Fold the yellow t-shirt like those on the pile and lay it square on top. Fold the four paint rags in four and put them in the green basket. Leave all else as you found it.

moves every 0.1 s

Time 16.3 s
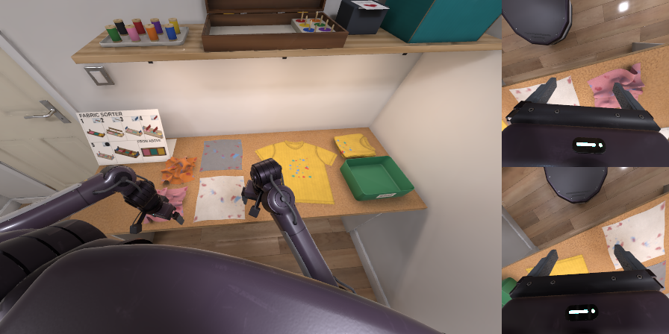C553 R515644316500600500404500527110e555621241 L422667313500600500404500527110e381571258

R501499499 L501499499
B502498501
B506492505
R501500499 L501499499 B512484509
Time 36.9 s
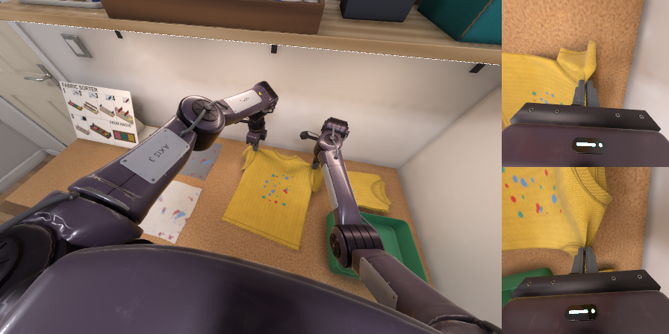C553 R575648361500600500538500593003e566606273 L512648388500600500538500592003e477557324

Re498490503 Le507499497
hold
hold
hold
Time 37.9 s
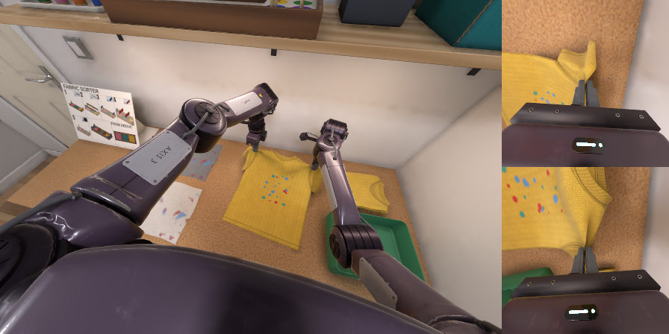C553 R575649361500600500538500593003e566605273 L512649388500600500538500592003e478557324

hold
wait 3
R499497499 L497497495501500500500
R499495499502500499500 L496495495502500500500
R498491500504500499500 L495493495503499500500
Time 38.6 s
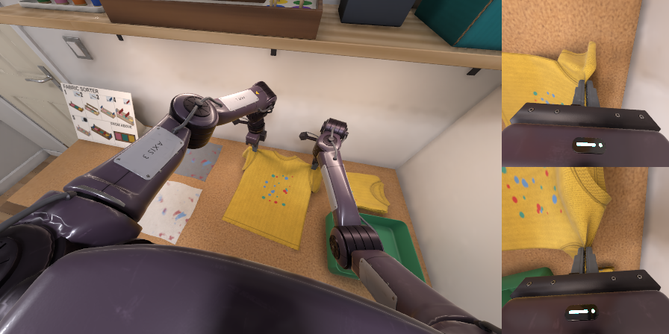C553 R575648361501600502538498592003e566605272 L511648388500600502538498593003e474556325

R498488500505499498500 L495489496505499499500
R497484500507499498500 L495483497508500498500
R496481501509499498500 L495480498509500497500
R497478502510499497500 L495478498510499497500
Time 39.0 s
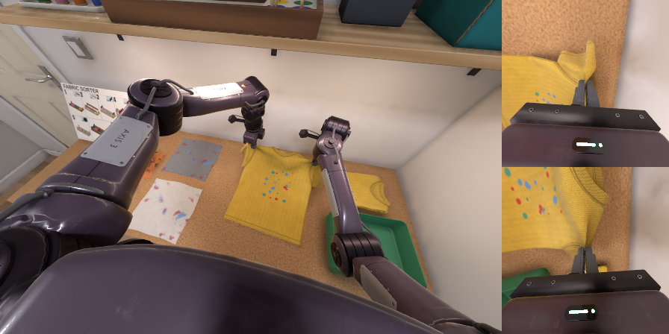C553 R574640362504599514536486592003e567608269 L509640388504599514537486592003e457549329

R497476503511499496500 L495476499511498497500
R496476503512499497500 L495476499512499497500
R496476503512499497500 L495476499512499497500
R497476504512499496500 L495476500512499497500
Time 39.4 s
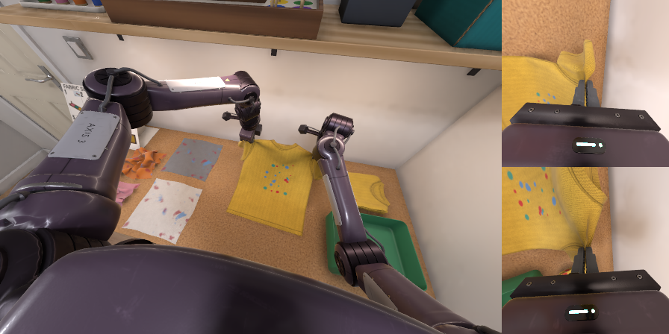C553 R572630364509595531534468588003e569610265 L507630388508595532533468589003e442544329

R496477504511498496500 L495477500512499496500
R496478504512499496500 L495478500512499496500
R496478504512499497500 L495478501511499496500
R497478504512499497500 L495478501511499496500
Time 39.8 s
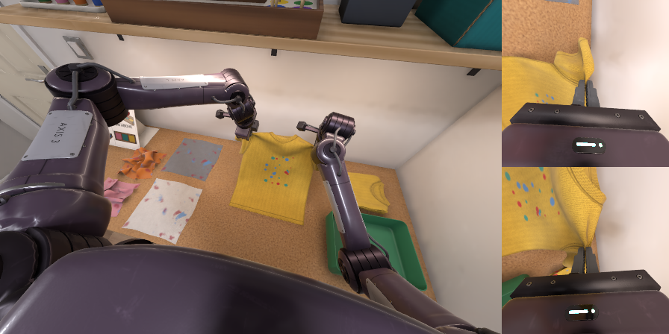C553 R570620367513587548530451582003e571612262 L505620389513587548529451582003e431541326

R497478505512499496500 L495478501512499497500
R497478505512499496500 L496478502512499497500
R497478504512499496500 L496478502512499496500
R497478505512499496500 L496477502512499496500
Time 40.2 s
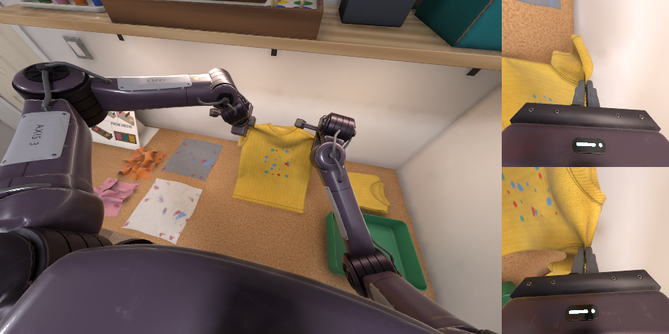C553 R569611370517576563525435572003e574612260 L503611390517576563525435572003e423540323

R496478505512499496500 L496477502512499496500
R497477505511499496500 L496477502512499497500
R497476505511499496500 L495476502511499497500
R497474505511499497500 L496475503511499496500
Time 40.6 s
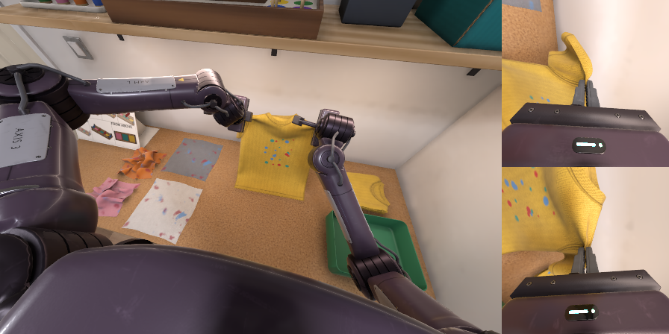C553 R567601373520563575520423560003e576612260 L501601392520563575520422560003e416539320

R497474505511499497500e506498502 L497474503511499496500
R497473506511499496500 L496474503511499497500
R497473506511499496500 L496473503511500497500
R497473506511500496500 L497472504511500496500e489497492
